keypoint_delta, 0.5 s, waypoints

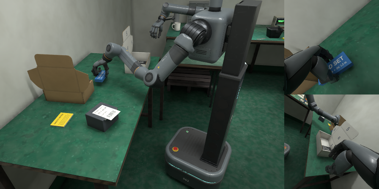R 114 483 1661, -11 99 -13, -67 -17 -73, 31, tips 17 23 123, 26 70 125, 6 71 125, -15 71 121. L -289 605 1208, -2 100 0, 98 2 -20, 47, tips 17 -13 124, 26 -76 124, 6 -76 125, -14 -42 56. Base. Camera 662, -1 54 84, 100 2 0

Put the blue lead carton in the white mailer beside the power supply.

R500500500498499496504500503t500500500i500500500m500499500r500500500 L560428491480500487523501516t500490499i500506499m500506499r500501500 B500500500
